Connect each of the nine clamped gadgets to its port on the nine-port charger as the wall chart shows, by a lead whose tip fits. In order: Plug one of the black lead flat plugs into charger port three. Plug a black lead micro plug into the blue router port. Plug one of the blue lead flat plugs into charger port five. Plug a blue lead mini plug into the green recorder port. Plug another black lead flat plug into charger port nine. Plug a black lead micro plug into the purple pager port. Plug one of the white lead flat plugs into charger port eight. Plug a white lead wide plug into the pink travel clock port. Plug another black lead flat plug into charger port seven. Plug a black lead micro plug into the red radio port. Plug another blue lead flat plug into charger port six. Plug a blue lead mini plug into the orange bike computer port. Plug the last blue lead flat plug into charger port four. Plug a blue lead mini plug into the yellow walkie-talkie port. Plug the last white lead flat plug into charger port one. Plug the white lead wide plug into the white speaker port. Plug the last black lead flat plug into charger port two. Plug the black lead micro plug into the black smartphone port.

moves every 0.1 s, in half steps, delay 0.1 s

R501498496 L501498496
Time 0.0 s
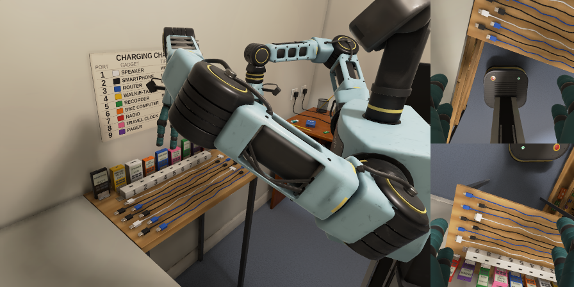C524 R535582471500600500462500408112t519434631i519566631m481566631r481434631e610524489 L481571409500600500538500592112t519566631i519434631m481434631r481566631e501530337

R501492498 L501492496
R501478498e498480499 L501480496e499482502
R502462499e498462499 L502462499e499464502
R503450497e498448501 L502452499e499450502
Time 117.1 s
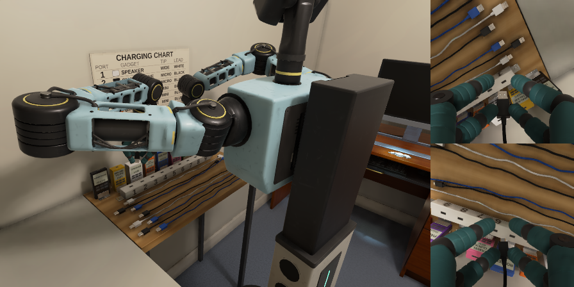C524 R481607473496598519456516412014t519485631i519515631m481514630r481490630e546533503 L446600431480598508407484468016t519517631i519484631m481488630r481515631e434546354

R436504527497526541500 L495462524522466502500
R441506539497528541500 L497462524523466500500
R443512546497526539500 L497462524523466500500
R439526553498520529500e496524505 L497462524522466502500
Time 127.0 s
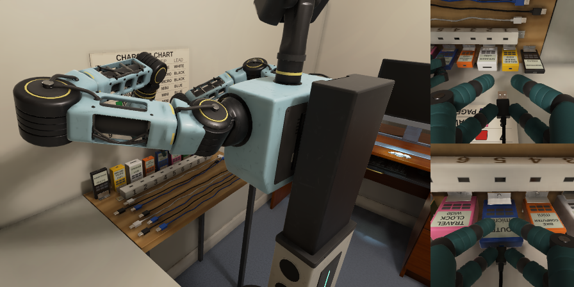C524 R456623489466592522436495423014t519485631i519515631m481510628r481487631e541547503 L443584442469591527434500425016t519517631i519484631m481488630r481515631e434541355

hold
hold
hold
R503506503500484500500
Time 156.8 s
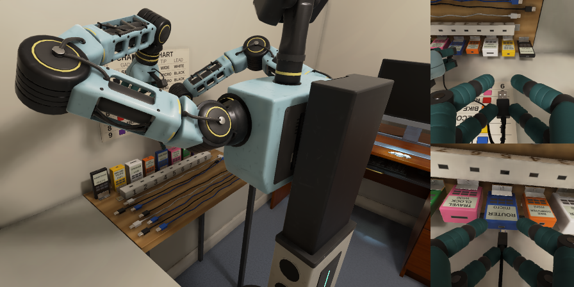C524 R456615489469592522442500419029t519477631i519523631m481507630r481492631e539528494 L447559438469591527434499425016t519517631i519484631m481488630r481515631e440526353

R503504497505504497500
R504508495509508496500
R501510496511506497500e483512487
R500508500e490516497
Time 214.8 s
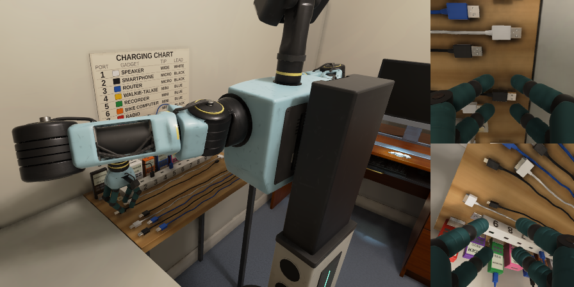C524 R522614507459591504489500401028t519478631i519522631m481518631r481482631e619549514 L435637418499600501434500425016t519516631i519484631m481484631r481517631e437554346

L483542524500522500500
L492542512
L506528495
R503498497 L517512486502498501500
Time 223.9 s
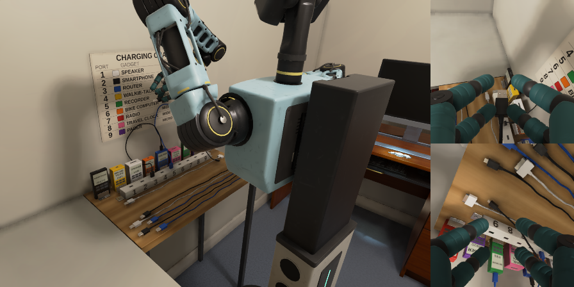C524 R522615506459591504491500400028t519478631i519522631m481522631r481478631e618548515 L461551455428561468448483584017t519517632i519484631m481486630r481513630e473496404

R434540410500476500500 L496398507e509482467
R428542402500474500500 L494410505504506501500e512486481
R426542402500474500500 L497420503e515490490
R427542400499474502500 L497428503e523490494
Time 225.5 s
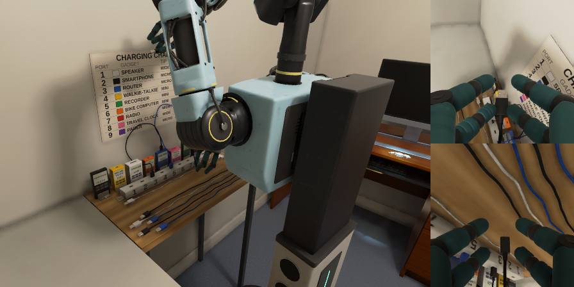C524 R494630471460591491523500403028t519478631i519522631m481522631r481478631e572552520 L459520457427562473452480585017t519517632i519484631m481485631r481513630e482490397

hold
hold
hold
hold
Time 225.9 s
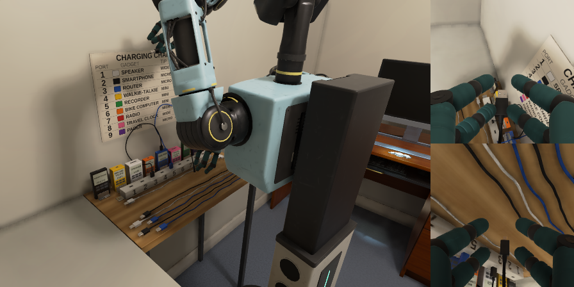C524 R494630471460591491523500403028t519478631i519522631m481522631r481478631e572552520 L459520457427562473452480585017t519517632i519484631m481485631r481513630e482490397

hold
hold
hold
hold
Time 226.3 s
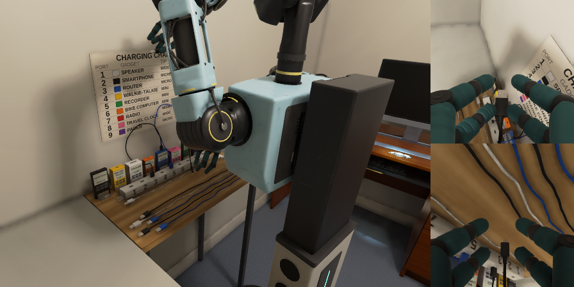C524 R494630471460591491523500403028t519478631i519522631m481522631r481478631e572552520 L459520457427562473452480585017t519517632i519484631m481485631r481513630e482490397

hold
hold
hold
hold
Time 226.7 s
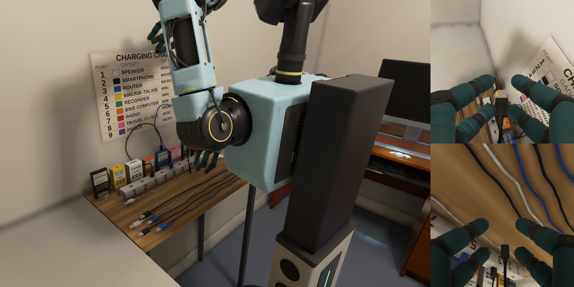C524 R494630471460591491523500403028t519478631i519522631m481522631r481478631e572552520 L459520457427562473452480585017t519517632i519484631m481485631r481513630e482490397

hold
hold
hold
hold
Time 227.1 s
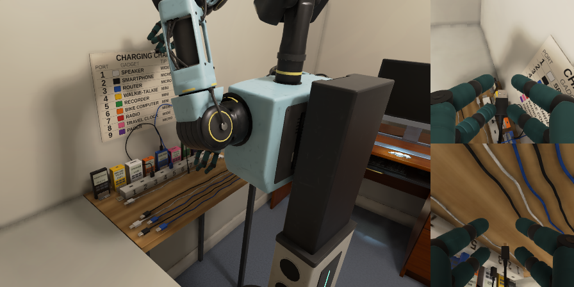C524 R494630471460591491523500403028t519478631i519522631m481522631r481478631e572552520 L459520457427562473452480585017t519517632i519484631m481485631r481513630e482490397

hold
hold
hold
hold
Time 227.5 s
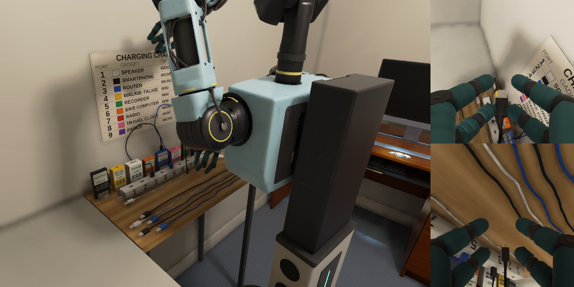C524 R494630471460591491523500403028t519478631i519522631m481522631r481478631e572552520 L459520457427562473452480585017t519517632i519484631m481485631r481513630e482490397

hold
hold
hold
hold
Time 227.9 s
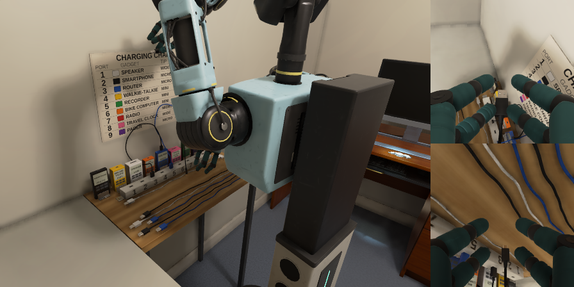C524 R494630471460591491523500403028t519478631i519522631m481522631r481478631e572552520 L459520457427562473452480585017t519517632i519484631m481485631r481513630e482490397

hold
hold
hold
hold
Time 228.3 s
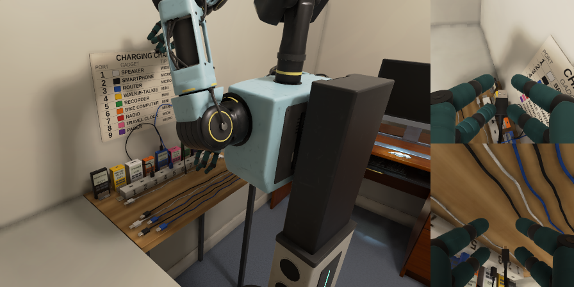C524 R494630471460591491523500403028t519478631i519522631m481522631r481478631e572552520 L459520457427562473452480585017t519517632i519484631m481485631r481513630e482490397

hold
hold
hold
hold
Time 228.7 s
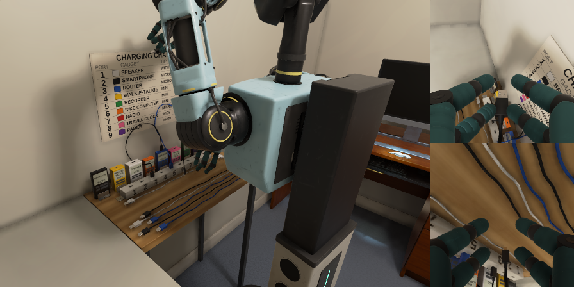C524 R494630471460591491523500403028t519478631i519522631m481522631r481478631e572552520 L459520457427562473452480585017t519517632i519484631m481485631r481513630e482490397

hold
hold
hold
hold
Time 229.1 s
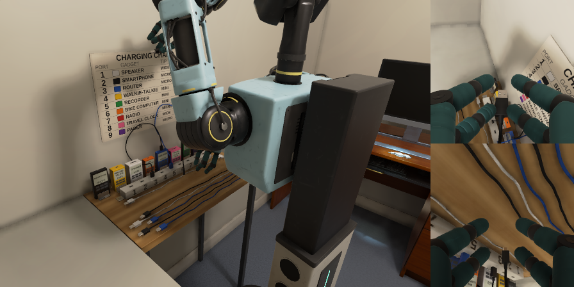C524 R494630471460591491523500403028t519478631i519522631m481522631r481478631e572552520 L459520457427562473452480585017t519517632i519484631m481485631r481513630e482490397

hold
hold
hold
hold
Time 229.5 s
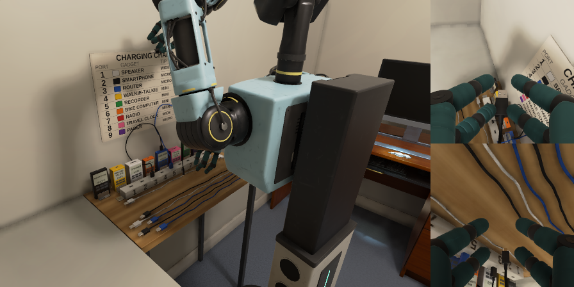C524 R494630471460591491523500403028t519478631i519522631m481522631r481478631e572552520 L459520457427562473452480585017t519517632i519484631m481485631r481513630e482490397

hold
hold
hold
hold
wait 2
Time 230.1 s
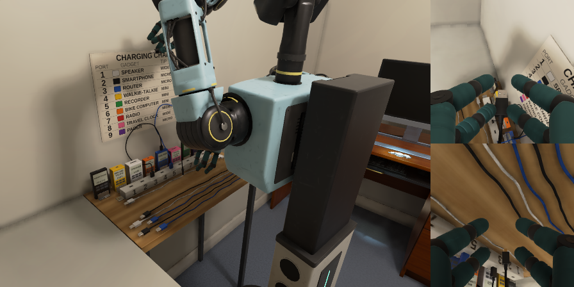C524 R494630471460591491523500403028t519478631i519522631m481522631r481478631e572552520 L459520457427562473452480585017t519517632i519484631m481485631r481513630e482490397

hold
hold
hold
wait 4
R467502486501498498500
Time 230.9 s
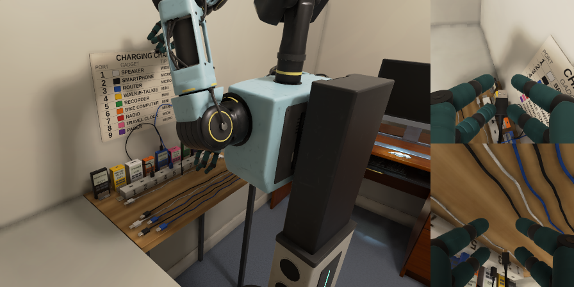C524 R494630471460591491523500403028t519478631i519522631m481522631r481478631e572552520 L459520457427562473452480585017t519517632i519484631m481485631r481513630e482490397

R434504475
R422504469
R434502475500498500500
R461500484
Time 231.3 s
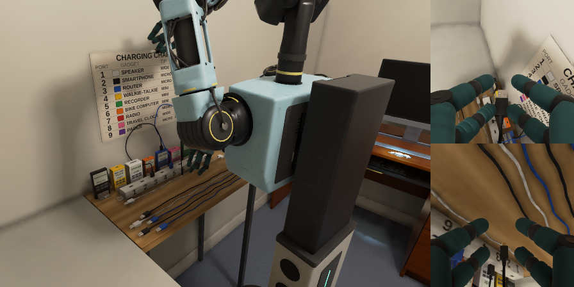C524 R485631468461592490524500403028t519478631i519522631m481522631r481478631e563553517 L459520457427562473452480585017t519517632i519484631m481485631r481513630e482490397

hold
hold
hold
hold
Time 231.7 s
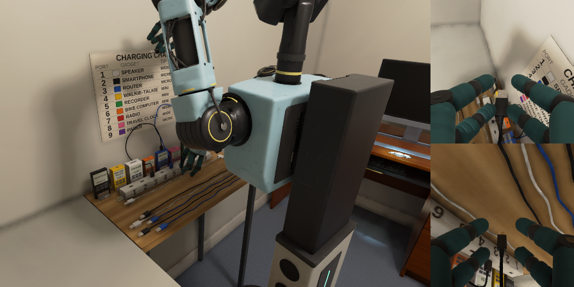C524 R480631466461591490525500403028t519478631i519522631m481522631r481478631e559554515 L459520457427562473452480585017t519517632i519484631m481485631r481513630e482490397

hold
hold
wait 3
Rm500490499r500510499
hold
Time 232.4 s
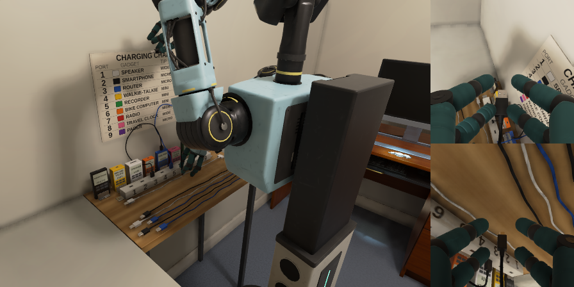C524 R480631466461591490525500403028t519478631i519522631m481521631r481479631e559554515 L459520457427562473452480585017t519517632i519484631m481485631r481513630e482490397

Rm500490499r500510499
Rm500490499r500510499
Rm500491499r500509499
hold
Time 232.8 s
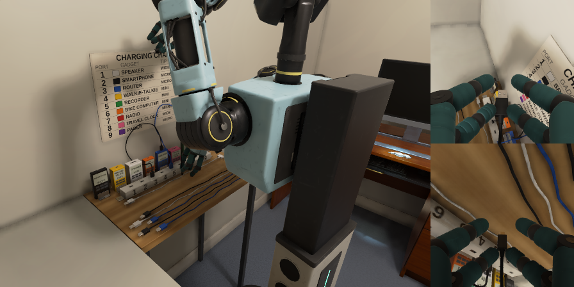C524 R480631466461591490525500403028t519478631i519522631m481510630r481490630e559554515 L459520457427562473452480585017t519517632i519484631m481485631r481513630e482490397

Rm500493498r500508498
Rm500490496r500512496
Rm500486494r500514494
Rm500485493r500515493
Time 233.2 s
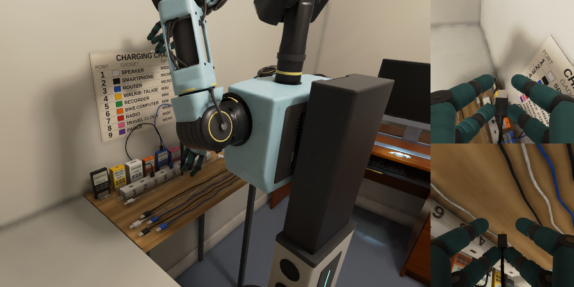C524 R480631466461591490525500403028t519478631i519522631m481509631r481492631e559554515 L459520457427562473452480585017t519517632i519484631m481485631r481513630e482490397

Rm500484492r500516492
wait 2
R515490513500510500500 L506508502511490497500
R530482527500520500500e530482513 L509516505522478496500
R541476539498528499500 L513524506529470494500
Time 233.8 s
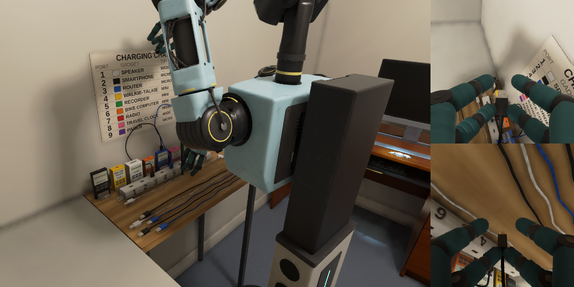C524 R481630468461591491522500402028t519478631i519522631m481508631r481492631e559554515 L460521457428564473449478583017t519517632i519484631m481485631r481513630e482490397

R544476542499530498500 L515526506531468492500
R544476542499530498500 L515526506531468492500
R542476541501528498500 L513526506531468492500e500502506
R540476541501528498500 L512528508531468492500
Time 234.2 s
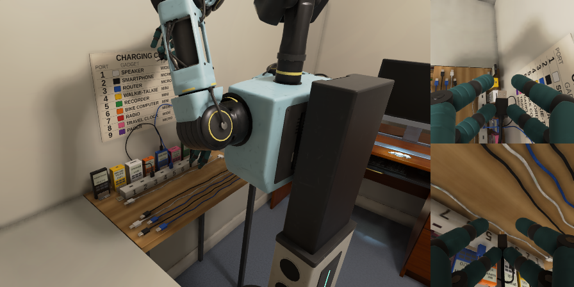C524 R490626476460592498502499400028t519478631i519522631m481508631r481492631e570550519 L462527459437573473432465564017t519517632i519484631m481485631r481513630e482491399

R542476541499530498500 L512528508531468492500
R542476541499530498500 L514528508531468492500
R540476541499530498500 L515528506531468492500
R540476541499530496500 L515528506531468492500e475508499
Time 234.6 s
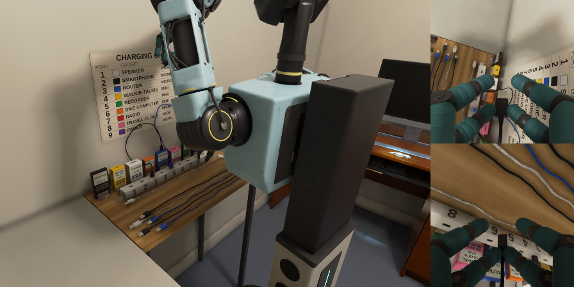C524 R496622483461592503487498401028t519478631i519522631m481508631r481492631e577549521 L464531461444579475421459545017t519517632i519484631m481485631r481513630e481491399

R538476542499530498500 L515528506532468490500e471508498
R537476544501530498500 L514528508532468490500e467510499
R535478544501528498500 L514528508532468490500e470510497
R537478544501528496500 L516528509531468492500e472508496
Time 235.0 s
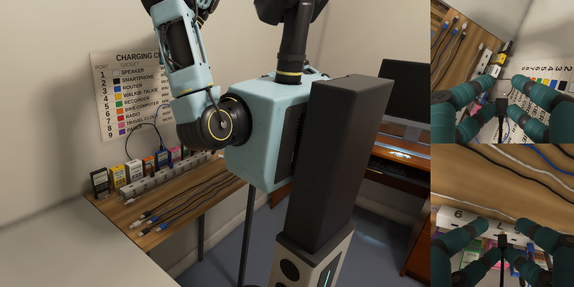C524 R503618491463592510469498405028t519478631i519522631m481508631r481492631e586547521 L467536463453586481412457521017t519517632i519484631m481485631r481513630e477492398

R535480545499528498500 L514528508531468492500e471510494
R530480548499530498500 L514528508531468492500e471510494
R520482552501530498500 L514530510531468492500e473510492
R503484555501530498500 L516528511532468490500e473510492
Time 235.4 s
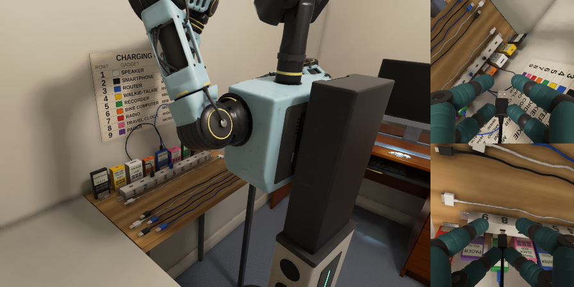C524 R509615499466593515453497412028t519478631i519522631m481508631r481492631e595546521 L470542465460591489409459495017t519517632i519484631m481485631r481513630e472493397

R486488556501530498500 L516528511532468490500e471512494
R470490554501526498500 L516528511532468490500e473510492
R458492552501520498500 L514530510531468492500e473512492
R450494552 L516530511531468492500e473512492
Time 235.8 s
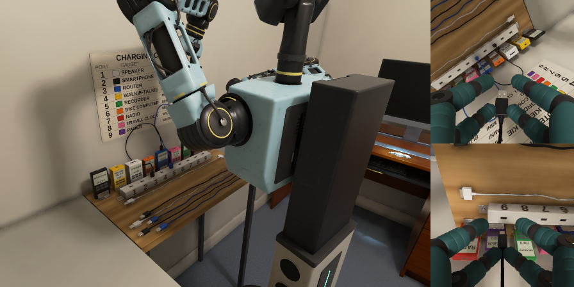C524 R507613509470593520439498421028t519478631i519522631m481508631r481492631e595545521 L473547468465594499411467470017t519517632i519484631m481485631r481513630e468495396

R443496552500506500500 L516528511531468492500e478510491
R442500550 L517528513531468492500
R442508548 L515528513531468492500
R451514540 L515528513531468492500e488504490
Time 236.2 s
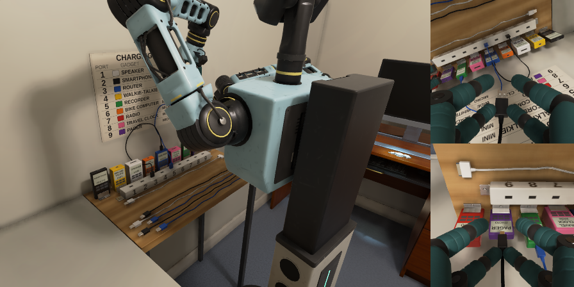C524 R497613519472594521436498423028t519478631i519522631m481508631r481492631e587545521 L476552471468594510418478448017t519517632i519484631m481485631r481513630e464496394

R460520532 L517528513532468490500e483510495
R471522523 L517528513532468490500e487508496
R481522515 L515526513529470492500
R490514507 L512516508520480495500
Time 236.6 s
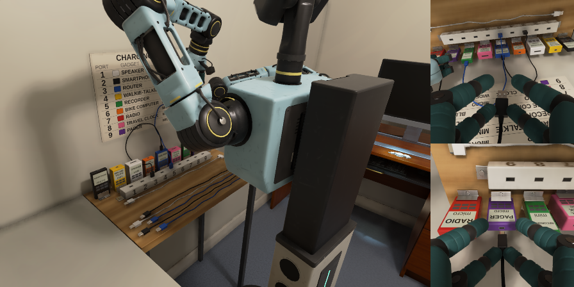C524 R490616525472594521436498423028t519478631i519522631m481508631r481492631e580547521 L478558474470593522429494430017t519517632i519484631m481485631r481513630e463497393

R498506501 L507506504511490497500
hold
L501500498
hold
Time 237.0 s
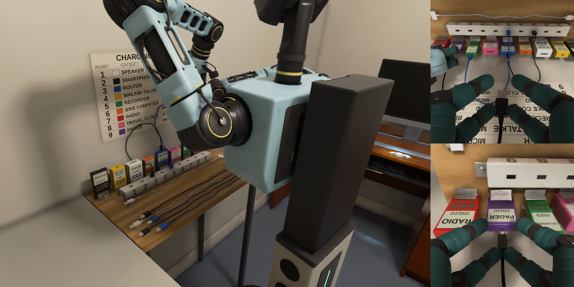C524 R489618526471593521436498423028t519478631i519522631m481508631r481492631e579548521 L479559475470592526434500425017t519517632i519484631m481485631r481513630e463497392

hold
hold
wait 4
R501506496506502502500
R500512494511504505500
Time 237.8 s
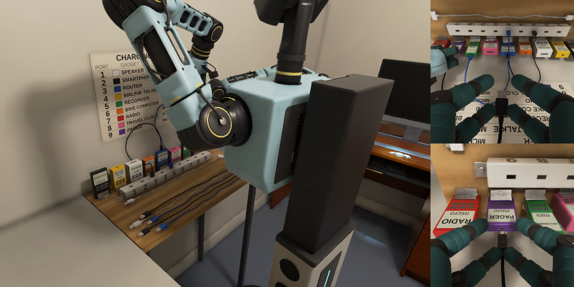C524 R489618526471593521436498423028t519478631i519522631m481508631r481492631e579548521 L479559475470592526434500425017t519517632i519484631m481485631r481513630e463497392

R497514495e494496498
R494512500505502504500e488500499
R493508504
R494506505
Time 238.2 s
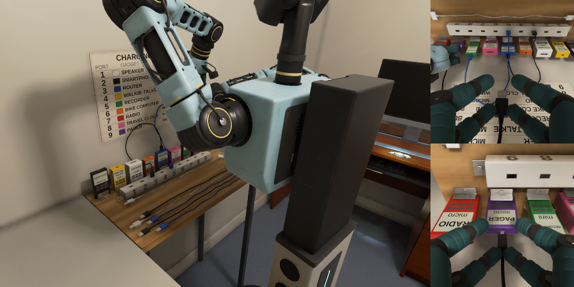C524 R488620526470592526435500424028t519478631i519522631m481508631r481492631e578548521 L479559475470592526434500425017t519517632i519484631m481485631r481513630e463497392

R499506502
R502508499
R503510497
R503514497
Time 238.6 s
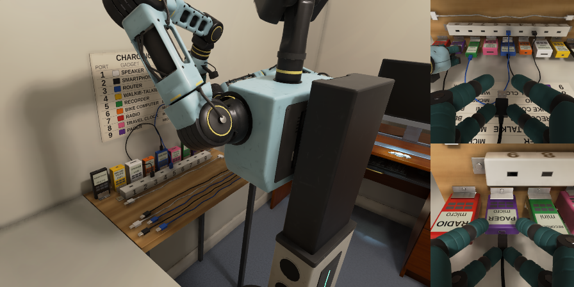C524 R488621526469591527435500424028t519478631i519522631m481508631r481492631e577548521 L479559475470592526434500425017t519517632i519484631m481485631r481513630e463496393

R501520496
R501524498m500493497r500506497
Rm500490495r500508495
Rm500487494r500511494
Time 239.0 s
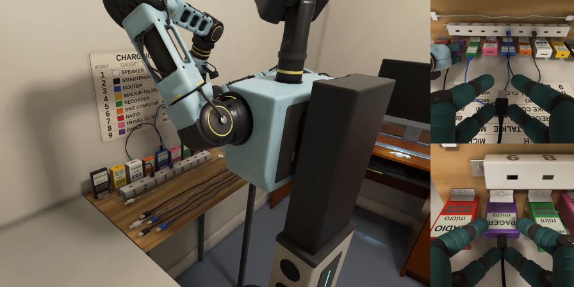C524 R488623526469591527435500424028t519478631i519522631m481508630r481492630e577549521 L480559475470592527434500425017t519517632i519484631m481485631r481513630e463496393

R501504498m500486493r500515493
R502498499m500486494r500514494
R502496499r500513495
hold
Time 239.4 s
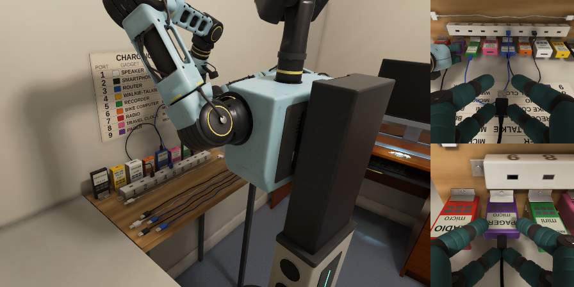C524 R488623526469591527435500424028t519478631i519522631m481508630r481491630e577549521 L479559475470592526434500425017t519517632i519484631m481485631r481513630e463496393

R501498498
hold
hold
Rm500509500r500491500
Rm500507499r500493499
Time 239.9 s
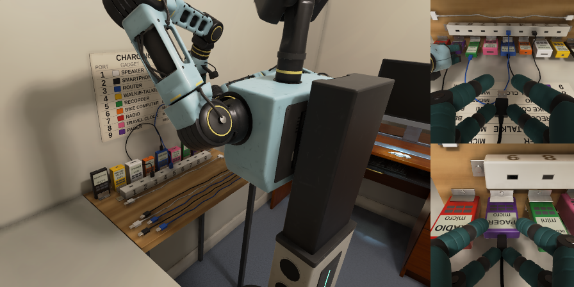C524 R488622526469591526435500424028t519478631i519522631m481508630r481491630e577549521 L479559475470592526434500425017t519517632i519484631m481485631r481513630e463496393

hold
Rm500509500r500492500
Rm500506501r500496501
Rm500504501
